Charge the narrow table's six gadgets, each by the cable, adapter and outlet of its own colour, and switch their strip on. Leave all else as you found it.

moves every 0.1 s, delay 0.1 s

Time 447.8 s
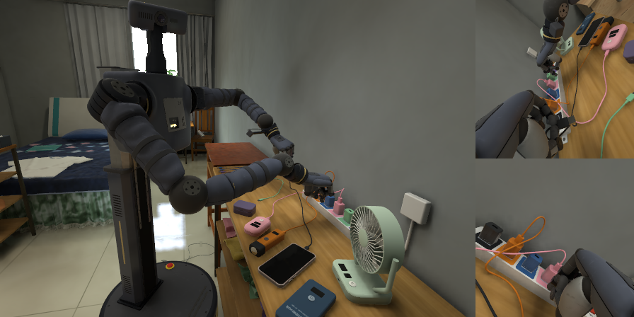C516 R577589440537593508591463520000t521544580i517546624m506543575r490540566l479534561e471562385 L556576497531595498461514591000t518462605i519448607m506455563r490458556l478458551e502509590

L511499495503501491500
L511499495503501491500
L511499495503502491500
L510500495504502491500
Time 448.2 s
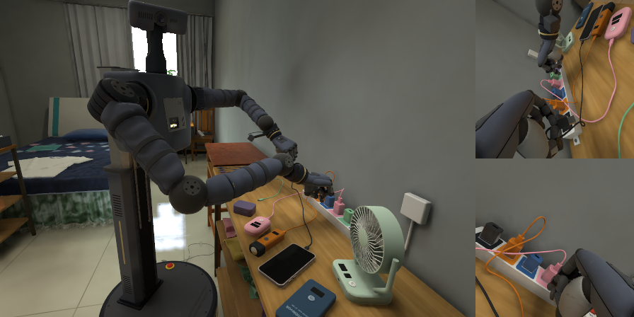C516 R577589440537593508591463520000t521544580i517546624m506543575r490540566l479534561e471562385 L560576495542591501464515592000t518462605i519448607m506455563r490458556l478458551e505510588

R500500500 L510499495504501491500
L510499495503501491500
L510499495503502492500
L510499494503502492500
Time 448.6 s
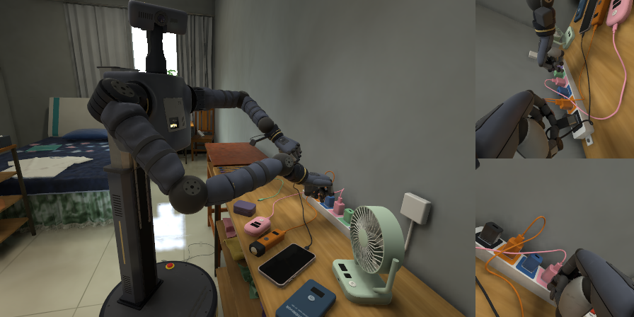C516 R577589440537593508591463520000t521544580i517546624m506543575r490540566l479534561e471562385 L565575493553584505468514594000t518462605i519448607m506455563r490458556l478458551e507512585

L511499494503502491500
L511500495503502491500
L511500495504501491500
L510499495504501491500
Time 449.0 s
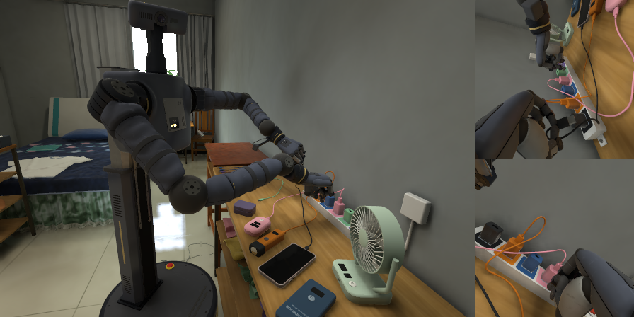C516 R577589440537593508591463520000t521544580i517546624m506543575r490540566l479534561e471562385 L571575491565576507473513595000t518462605i519448607m506455563r490458556l478458551e511514582

L510500495503502491500
L511500496503502491500
L511500495503502491500
L511499494503501491500
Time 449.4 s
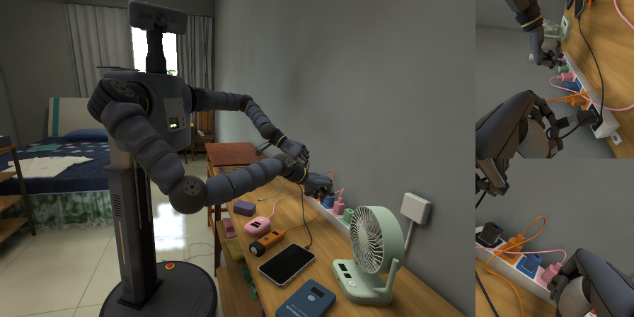C516 R577589440537593508591463520000t521544580i517546624m506543575r490540566l479534561e471562385 L575575489573568509477512597000t518462605i519448607m506455563r490458556l478458551e512516580

L511500495503501491500
L510500495503502491500e506502492
L511500495504502492500e506502492
L512500495504501492500e506505491
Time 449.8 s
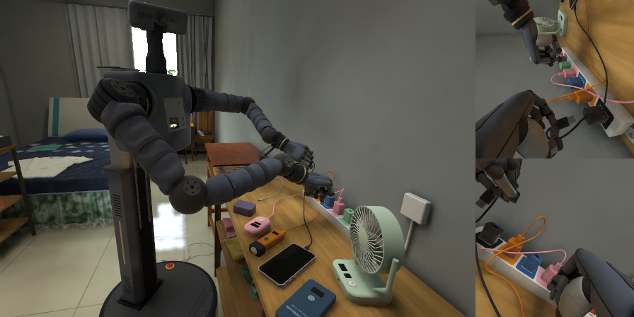C516 R577589440537593508591463520000t521544580i517546624m506543575r490540566l479534561e471561385 L581574487583555511481510598000t518462605i519448607m506455563r490458556l478458551e515519576

L512506495502501494500
L512510496501501496500
L511512496501501498500
L509510497
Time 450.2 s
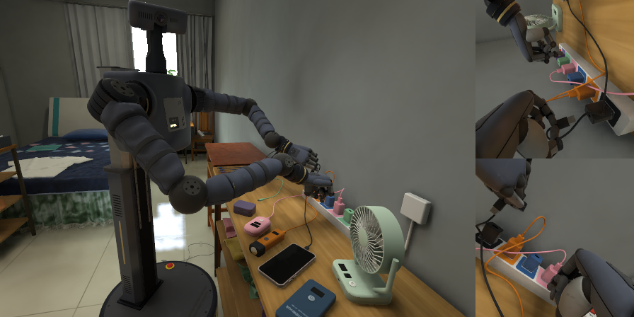C516 R577589440537593508591463520000t521544580i517546624m506543575r490540566l479534561e471561385 L586576485586549511483508598000t518462605i519448607m506455563r490458556l478458551e517521573

L505506498
hold
L500500501
hold
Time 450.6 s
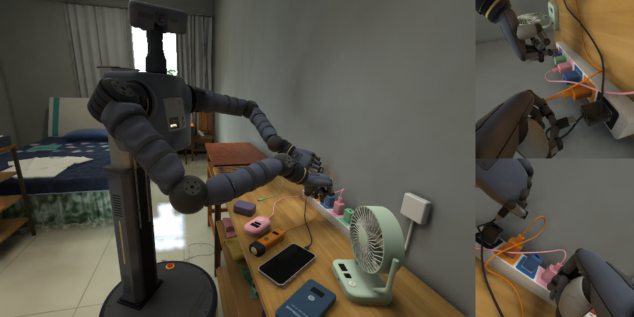C516 R577589440537593508591463520000t521544580i517546624m506543575r490540566l479534561e471561385 L589579484587548511483507598000t518462605i519448607m506455563r490458556l478458551e518523571

hold
hold
L498501504501499497500
L496503509501498494500
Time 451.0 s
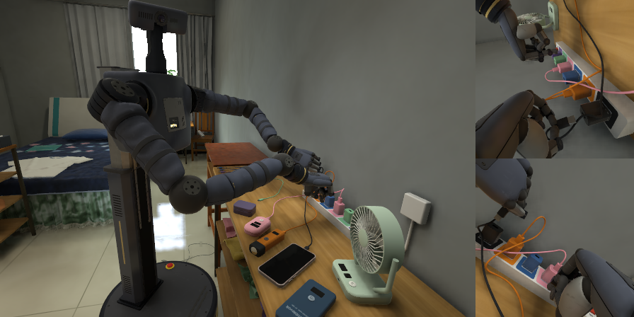C516 R577589440536593508591463520000t521544580i517546624m506543575r490540566l479534561e471561385 L589579484587548511483507598000t518462605i519448607m506455563r490458556l478458551e518523572

L495504512501498494500
L495503512501499494500
L495504511501499494500
L496508510501498494500
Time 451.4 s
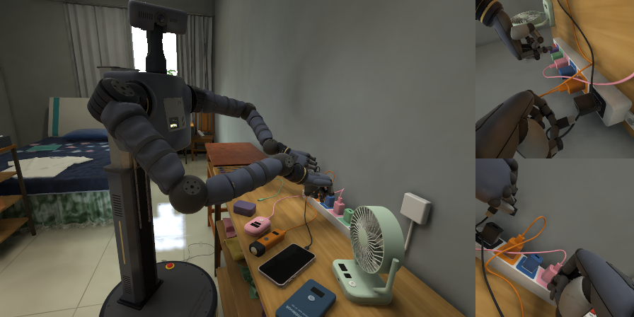C516 R577589440537593508591463520000t521544580i517546624m506543575r490540566l479534561e471561385 L586581490591539514481507598000t518462605i519448607m506455563r490458556l478458551e514527575

L498511506
L500511503
L501503498
L501494494
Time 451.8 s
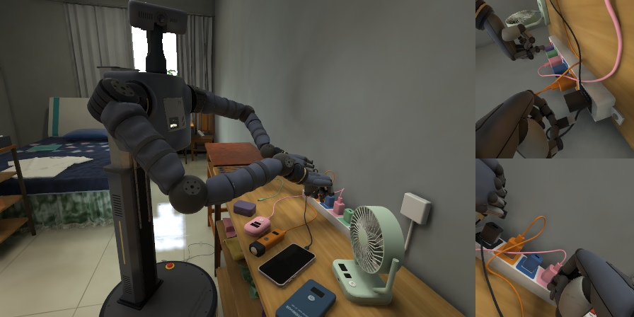C516 R577589440537593508591463520000t521544580i517546624m506543575r490540566l479534561e471561385 L586584492592536516480507598000t518462605i519448607m506455563r490458556l478458551e514529575

L502492491
L503494490e507496492
L503497489
L502499489
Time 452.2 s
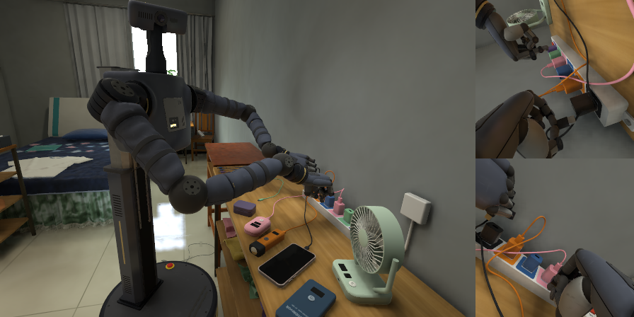C516 R577589440537593508591463520000t521544580i517546624m506543575r490540566l479534561e471561385 L587581488592536516480507598000t518462605i519448607m506455563r490458556l478458551e515529573

L502500490
L502500491
L501500494
hold
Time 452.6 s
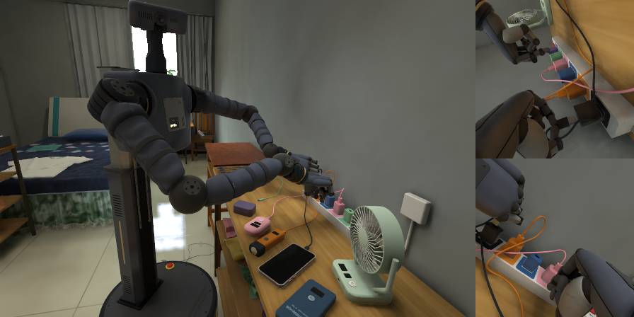C516 R577589440537593508591463520000t521544580i517546624m506543575r490540566l479534561e471561385 L588581484592536516480507598000t518462605i519448607m506455563r490458556l478458551e518529569

hold
hold
L500501499
hold
L500502499
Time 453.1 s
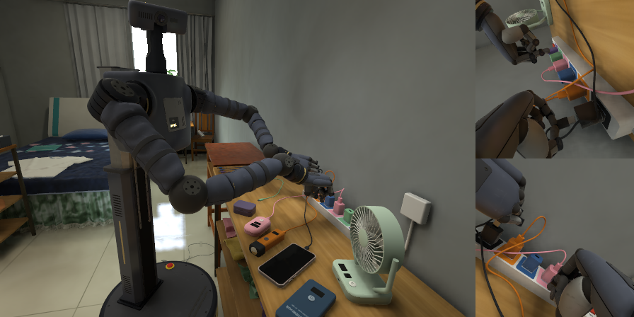C516 R577589440537593508591463520000t521544580i517546624m506543575r490540566l479534561e471561385 L588582484592536516480507598000t518462605i519448607m506455563r490458556l478458551e518529569

L500502500
L500502500
L500502500
L500503500
